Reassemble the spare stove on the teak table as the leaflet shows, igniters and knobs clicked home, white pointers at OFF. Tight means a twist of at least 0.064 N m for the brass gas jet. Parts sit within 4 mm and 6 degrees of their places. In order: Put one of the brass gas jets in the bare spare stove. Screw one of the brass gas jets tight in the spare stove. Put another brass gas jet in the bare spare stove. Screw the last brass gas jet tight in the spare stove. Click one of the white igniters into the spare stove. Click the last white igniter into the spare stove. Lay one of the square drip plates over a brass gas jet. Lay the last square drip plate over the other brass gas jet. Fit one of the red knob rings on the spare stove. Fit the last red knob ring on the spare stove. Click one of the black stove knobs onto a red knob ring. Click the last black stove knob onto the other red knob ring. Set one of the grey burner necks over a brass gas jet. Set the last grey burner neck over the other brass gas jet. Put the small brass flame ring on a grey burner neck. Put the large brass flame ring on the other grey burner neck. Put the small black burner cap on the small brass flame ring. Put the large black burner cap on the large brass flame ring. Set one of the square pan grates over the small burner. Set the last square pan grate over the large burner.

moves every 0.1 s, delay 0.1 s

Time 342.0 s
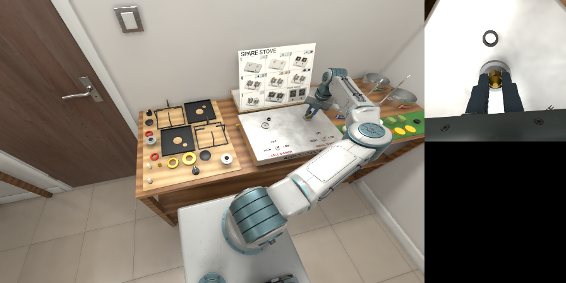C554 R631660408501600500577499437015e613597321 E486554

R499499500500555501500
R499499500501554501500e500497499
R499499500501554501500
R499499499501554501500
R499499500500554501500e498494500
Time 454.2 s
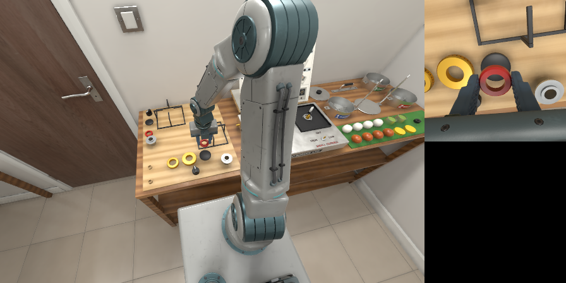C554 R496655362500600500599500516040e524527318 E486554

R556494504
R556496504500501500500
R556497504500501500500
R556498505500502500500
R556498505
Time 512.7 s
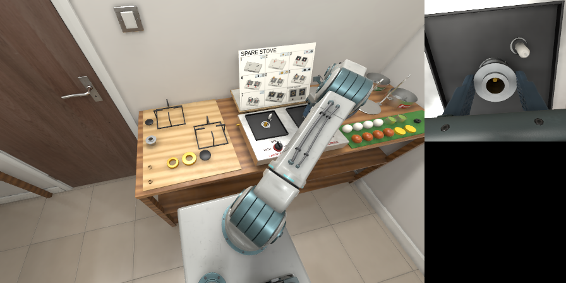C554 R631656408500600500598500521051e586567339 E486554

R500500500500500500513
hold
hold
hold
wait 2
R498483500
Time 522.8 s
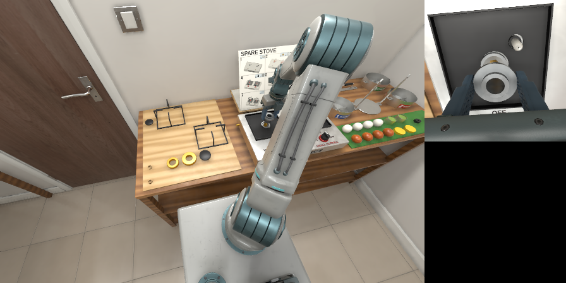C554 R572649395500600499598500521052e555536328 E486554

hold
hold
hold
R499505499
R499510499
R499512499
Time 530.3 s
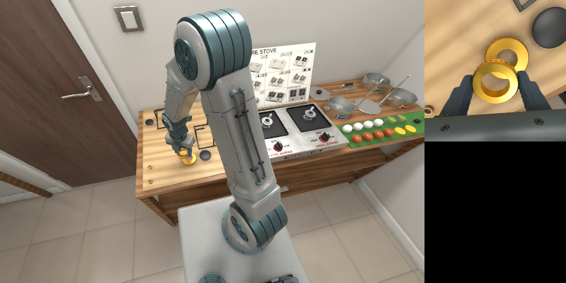C554 R472662353500600500595500470056e503531317 E486554

R552484518
R552485518
R552486518
R553488519e528495499
R553490519e526497500
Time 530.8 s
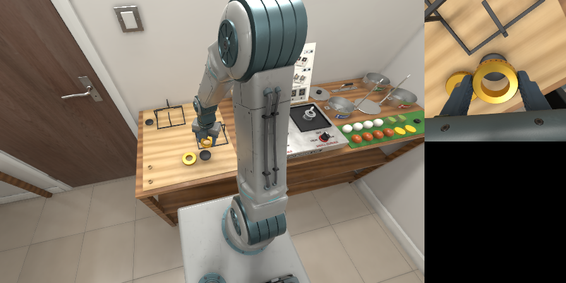C554 R499654362499600500595500470056e519525314 E486554

R554492519e523499501
R553493518e521501502
R553493519
R554493519
R554492519
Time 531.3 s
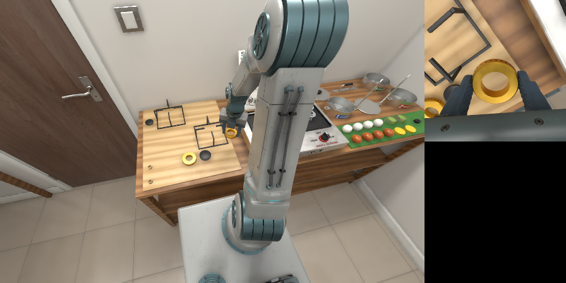C554 R527650372499600500595501470056e531525315 E486554

R553492518500500499500
R553493518
R553493518
R553494519
R553494519
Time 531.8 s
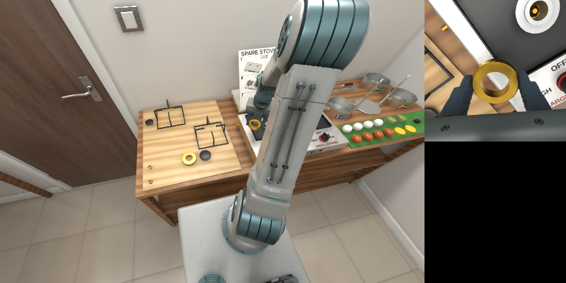C554 R555646382500600500595500470056e542527318 E486554

R554496519
R554496518
R554497518
R553497519
R554498519
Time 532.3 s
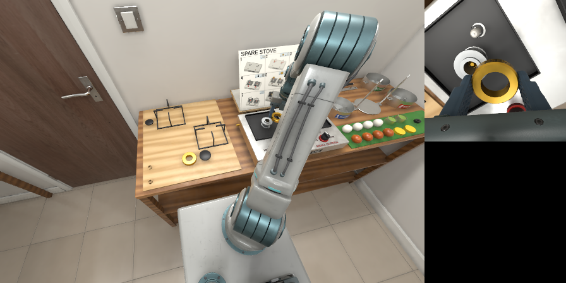C554 R583644391500600500595500470056e554534325 E486554

R554498518
R554498518
R554498519
R553498519
R552499518
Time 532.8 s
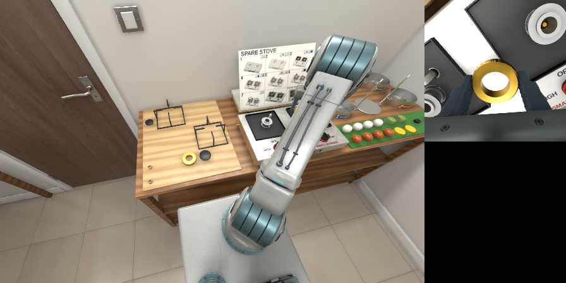C554 R611643401500600500595500470056e568546333 E486554

R549503517
R542509514
R525516509
R510518504
R501512501
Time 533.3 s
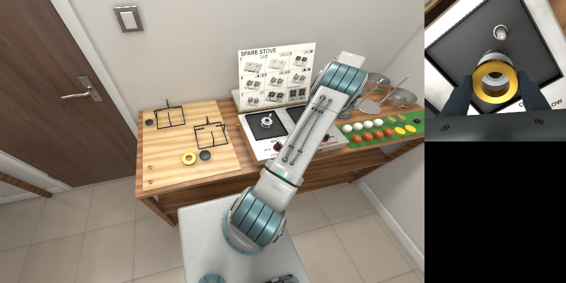C554 R631648408500600500595500470056e581563340 E486554

hold
hold
hold
hold
R499503500
R499506500
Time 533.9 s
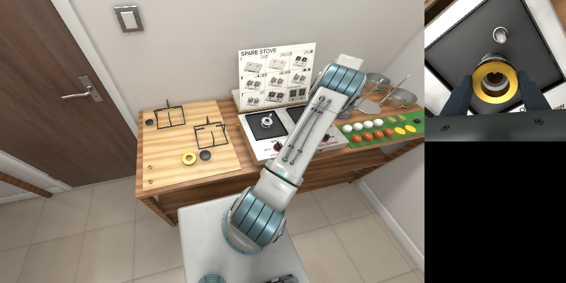C554 R631650408500600500595500470056e582565341 E486554

R500508500
R500507500
hold
hold
R500500500
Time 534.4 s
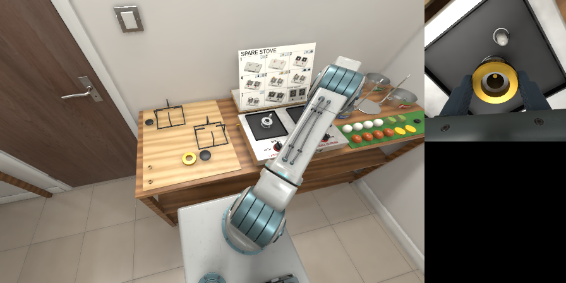C554 R631653408500600500595500470056e582566341 E486554

hold
R500500500500500500512
hold
hold
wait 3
R497483499500500500514
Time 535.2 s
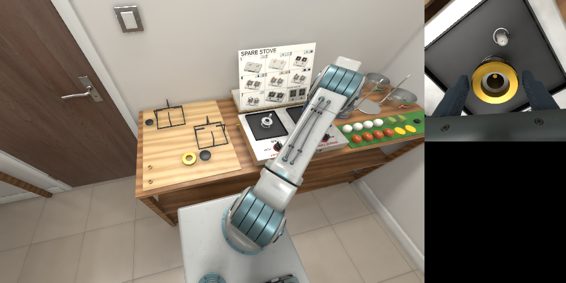C554 R631653408500600500595500470068e582566341 E486554

R492468497
R476469491500501500500
R459483486500502500500e477461483
R448495483500502500500
R446500481500502500500
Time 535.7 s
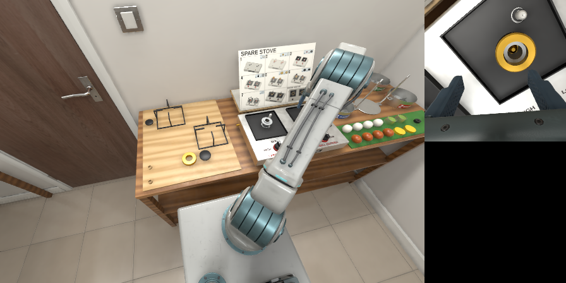C554 R619643404500600500595500468082e575554337 E486554

R446503480
R446503481499502500500
R445503480
R445504481500502501500
R446504481
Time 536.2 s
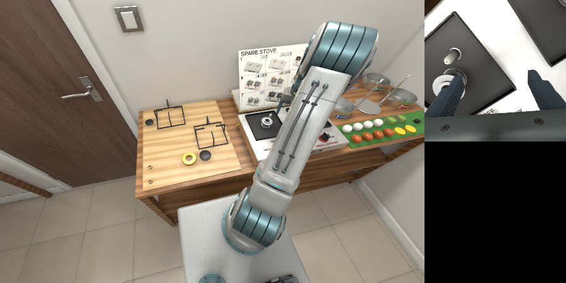C554 R591645394501600500594499466082e560538329 E486554

R446504481500501500500
R445505481499502500500
R445505481
R446506481500502501500
R446506481
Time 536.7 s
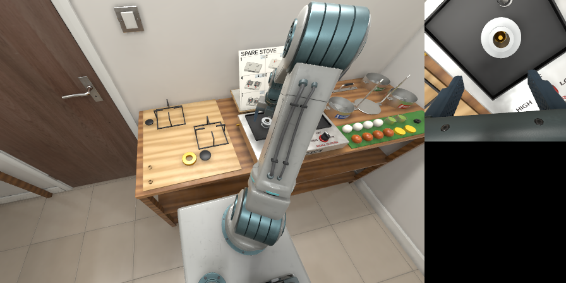C554 R562647384500600500593500463082e546530322 E486554

R446506481500501500500
R446506481500502500500
R446506481
R446506481499502501500
R446506481
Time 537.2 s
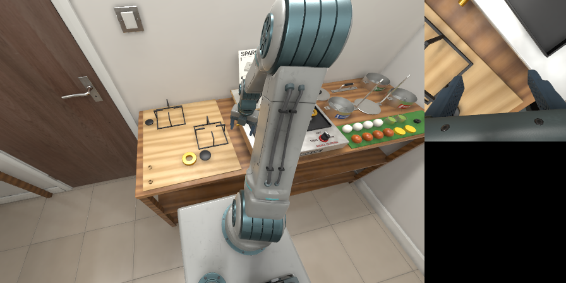C554 R534650374500600500592500460082e534526317 E486554

R446506481500502500500
R446507481
R446508480500502500500
R446510481e481503501
R446511481500501501500e480504503
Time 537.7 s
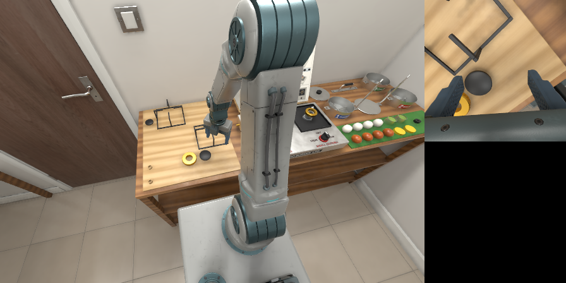C554 R506654364501600500590499456082e523525314 E486554

R447512482500502501500
R448513482
R452517483
R460520486500501501500
R476522491
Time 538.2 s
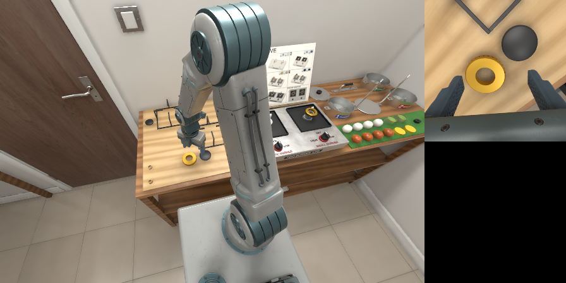C554 R479662355501600500589500455082e509528316 E486554

R491521497
R499513500
R500505500
hold
hold
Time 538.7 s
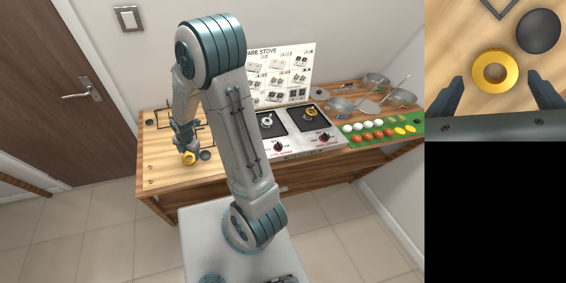C554 R475669353500600500589500454082e502533321 E486554

hold
R500510500
R499520499
R499523499
R500517500
R501509500500501500500
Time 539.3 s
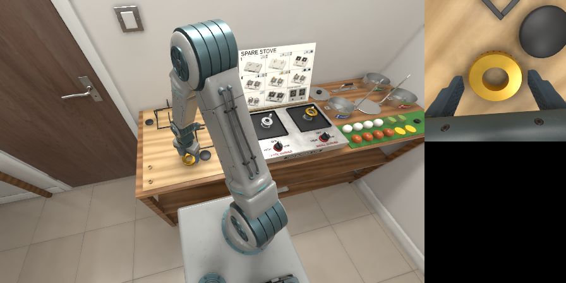C554 R475675353500600500589500454082e499537325 E486554

hold
R500500500500500500500
hold
R500500500500500500460
R500500500500500500460
R500500500500500500460
hold
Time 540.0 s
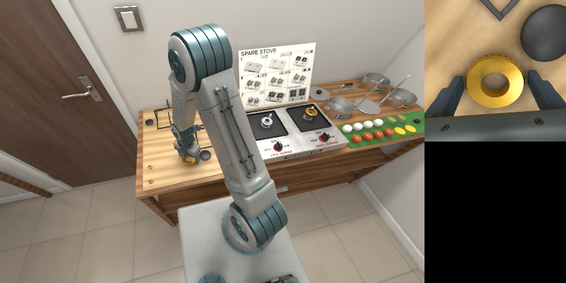C554 R475678353500600500589500454082e497539326 E486554

hold
R500500500500500500490
R500500500500500500490
R500500500500500500490
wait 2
R502483501
R507467503
R518460507
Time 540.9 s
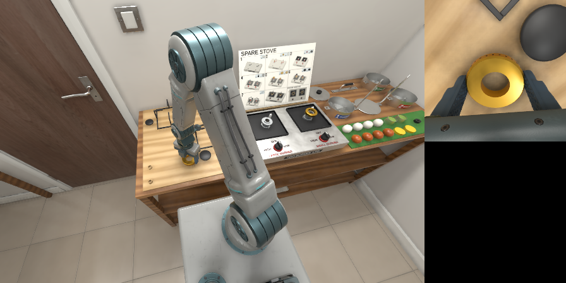C554 R475676353500600500589500454070e499537325 E486554

R530464513
R538468517
R543472518
R545477519
R547482521
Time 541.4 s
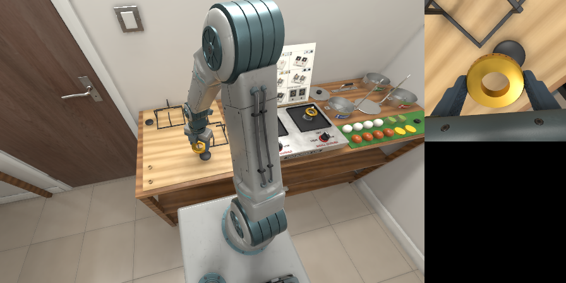C554 R490658360500600500589500454070e515527316 E486554

R548487521
R549490521
R549492521
R549492522
R549492522
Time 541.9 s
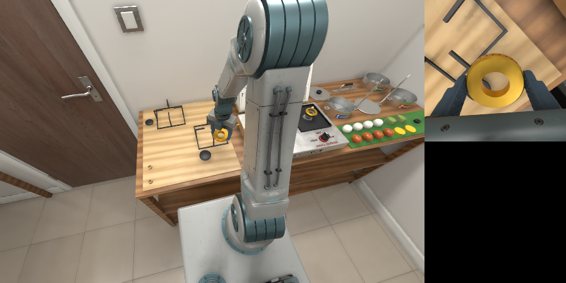C554 R515651370499600500589500454070e527525315 E486554

R550492521
R550493521500500499500
R549493521
R549493521
R549492521
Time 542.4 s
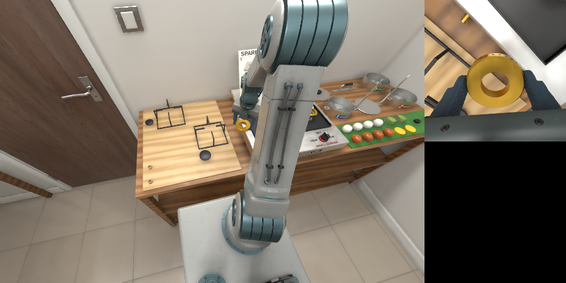C554 R541647382500600500589500454070e536527319 E486554

R549492521e523509511
R548493521
R545499519
R537506516
R522514509
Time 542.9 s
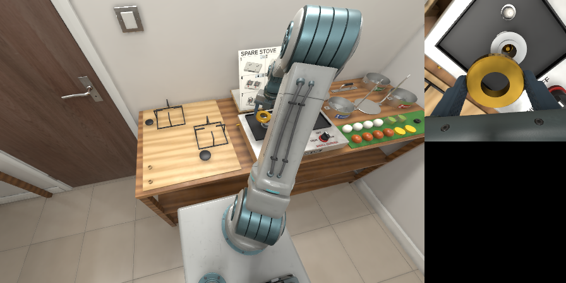C554 R566644392500600500589500454070e547532325 E486554

R508517503
R500511500
hold
hold
hold
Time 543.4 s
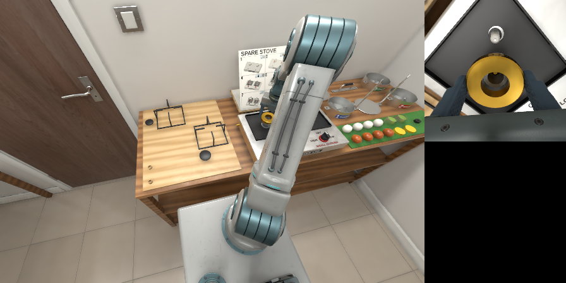C554 R572650395500600500589500454070e551536330 E486554

hold
R500503500
R500507499
R500509499
R500507500
R500504500
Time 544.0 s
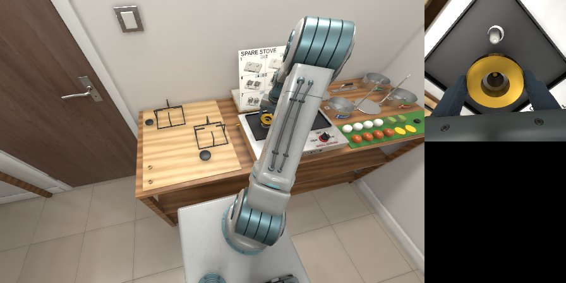C554 R572653394500600500589500454070e551537331 E486554

R500501500
hold
hold
R500501500500500500512
hold
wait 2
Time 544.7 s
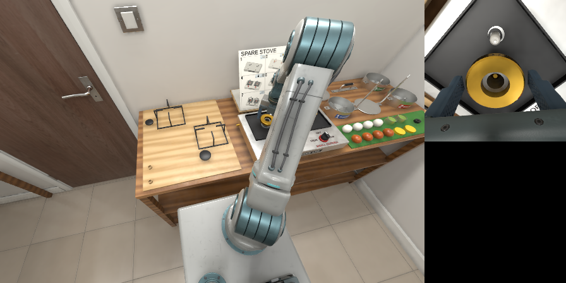C554 R572654395500600500589500454082e551538332 E486554

hold
hold
R498483500
R493468501500499500500
R477469503500493500500
R459483505500486500500
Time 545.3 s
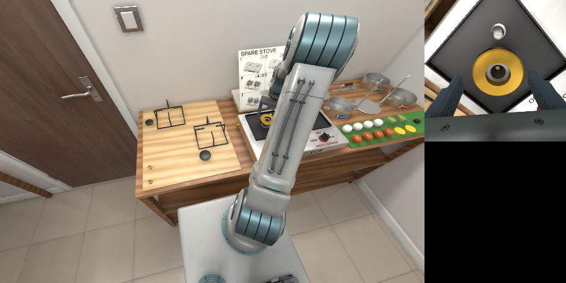C554 R570645395500600500589500455082e550535329 E486554

R449494506500483499500
R445499506501483500500
R444502506501483500500
R444503507501483500500
R444503507501482500500
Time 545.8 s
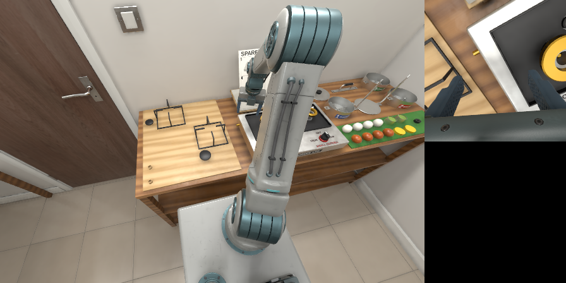C554 R543643398501600501599500484082e540532327 E486554

R445502506501482500500
R445502506501483501500
R444502507501483501500
R445503507501483500500
R445503506501483500500
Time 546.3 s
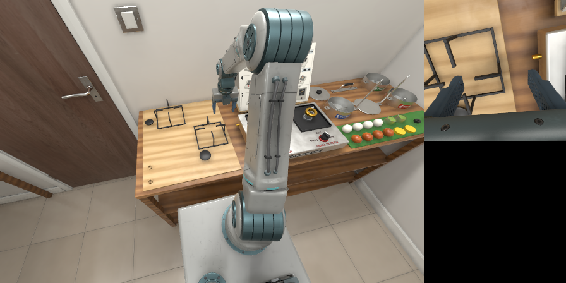C554 R514644402500600503599500515082e531534330 E486554

R444502506502483501500
R444502506501483501500
R445502507501482501500e484513513
R445503507501482501500e483514514
R445502506501483501500e481515513
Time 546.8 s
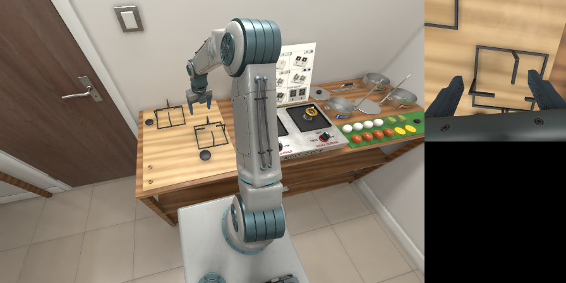C554 R485646405498600504589500546082e521539336 E486554

R444502505501483501500
R444502506501483501500
R444502507501483501500
R445503507501483501500
R444503506501483501500
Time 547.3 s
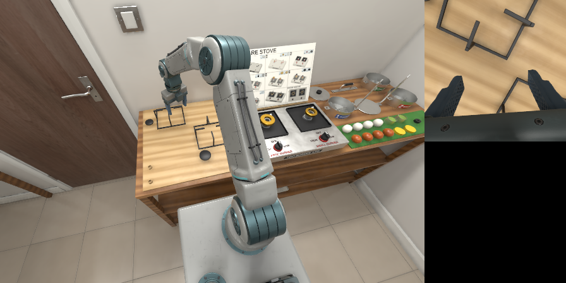C554 R455647408495600504571500571082e509549343 E486554

R445502506501483501500
R445502506501483501500
R445503506501483501500
R445504506501483502500
R450508505501484502500
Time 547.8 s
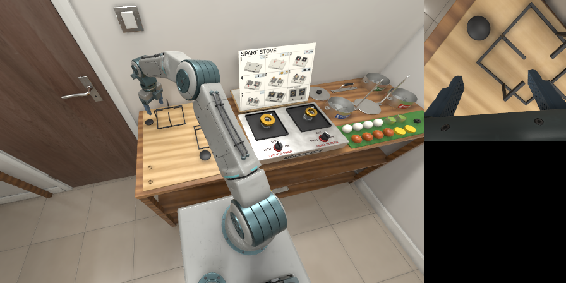C554 R426648411493600503545500589082e493565349 E486554

R459513505501486501500
R475518503
R490519501
R499511501
R501504501
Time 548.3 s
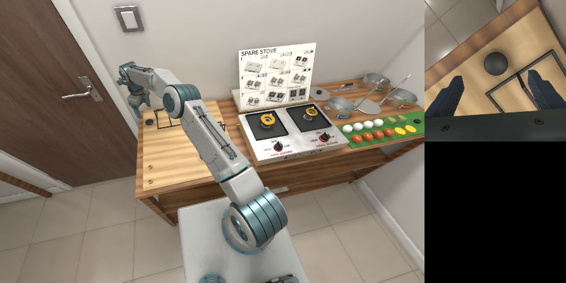C554 R412656413491600503531500595082e480584351 E486554

hold
hold
hold
R500499500500499500500
R500502500500499500474
R500513500
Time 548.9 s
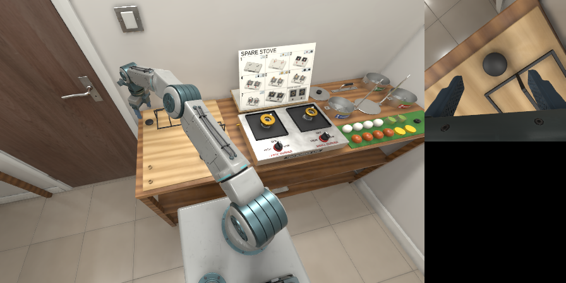C554 R412656413491600503530500595082e480584351 E486554

R500524499
R500529499
R500527500
R500524500
R500522500
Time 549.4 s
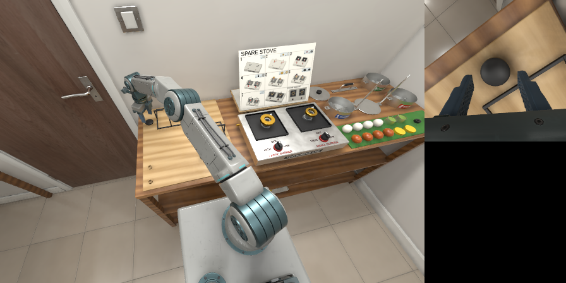C554 R412668413491600503530500595056e479589352 E486554

R500519500
R501515500
R500509500
hold
R500500500
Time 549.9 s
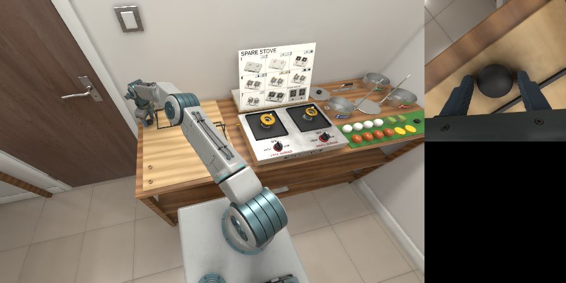C554 R412676413491600503530500595056e479594353 E486554

hold
R501500500500500500460
R500499500500500500460
R500499500500500500460
R500500500500500500490
R500500500500500500490
R500499500500500500490
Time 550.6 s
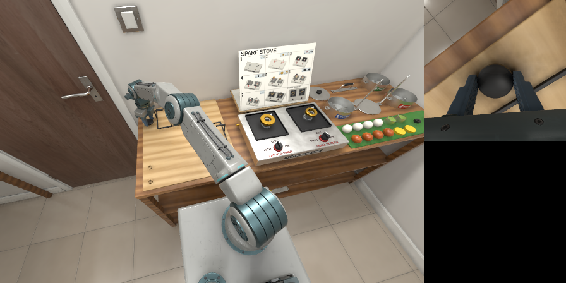C554 R412676413491600503530500595044e479594353 E486554

hold
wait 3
R501483500
R501466500
R503454500
R507456499500501500500
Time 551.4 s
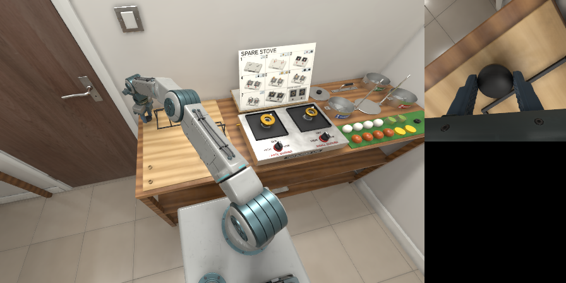C554 R412667413491600503530500595044e479590352 E486554

R521462500500503500500
R537470499500505500500e534456502
R549480499499507500500e541457502
R554488499499507500500
R556493499500508500500
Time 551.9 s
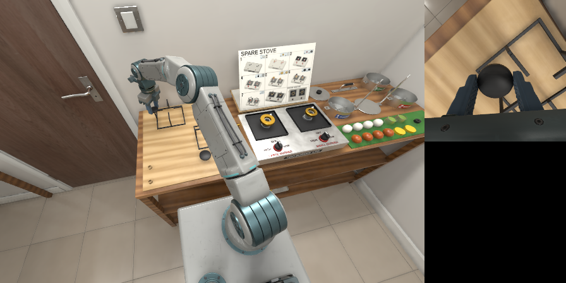C554 R428652412491600504538500593044e492570351 E486554

R556493499500508500500
R556493499500508500500
R556493499499507500500
R556493498499507500500
R556492499500508499500
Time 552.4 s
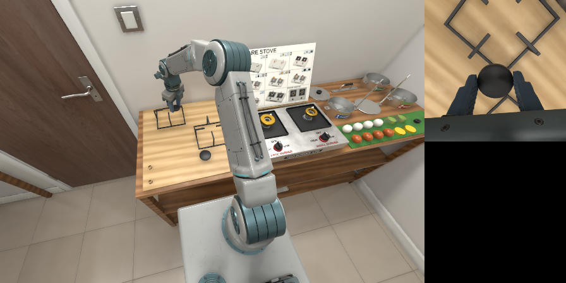C554 R458648412491599505550500587044e511553348 E486554

R556493499500508499500
R556493499500508500500
R557493499499507500500
R556492499500507500500
R556493499500508499500
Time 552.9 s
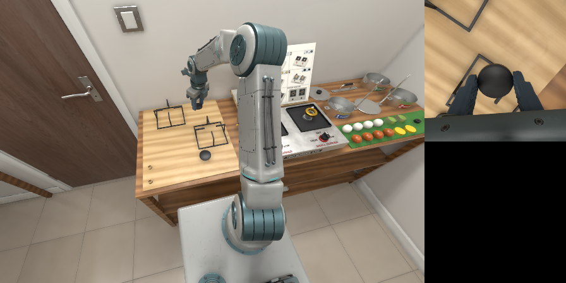C554 R487645411492600506562500579044e526543341 E486554

R556493499500508499500
R556493499499508500500
R556493499500508500500
R556493499500508500500
R556492499500507500500
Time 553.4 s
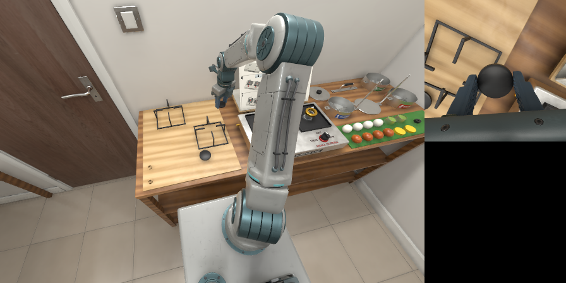C554 R516641411493600507572500569044e539538334 E486554

R556493499499507500500
R556494499500508499500
R556493499500508499500
R556493498500508500500e523500493
R556494499500508500500
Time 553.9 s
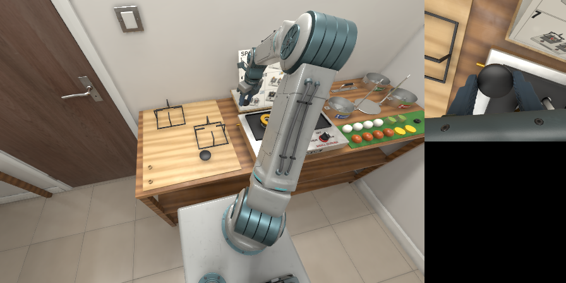C554 R546637410495600508581500558044e549536330 E486554

R557496499500507500500
R556497499500507499500
R556498499500508499500
R556500498500508500500
R556502498500508500500
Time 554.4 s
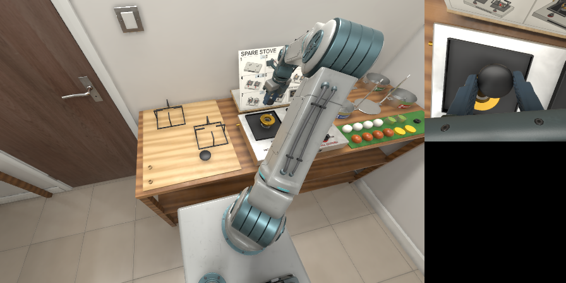C554 R575636409496600508589500546044e560538328 E486554

R557503499500508500500
R557503499500508500500
R556502499500507500500
R556502498500507499500
R556502499500508499500
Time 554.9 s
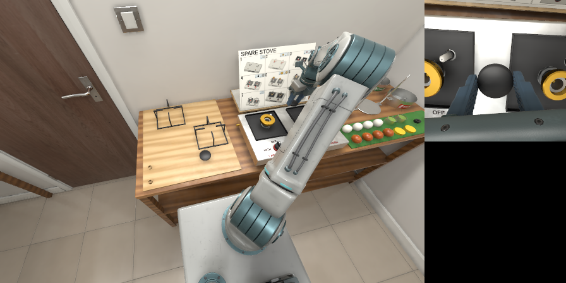C554 R605637409496600508594501534044e572545329 E486554

R556504499500508499500
R551508499500507500500
R542513498500506500500
R525518499
R510519500
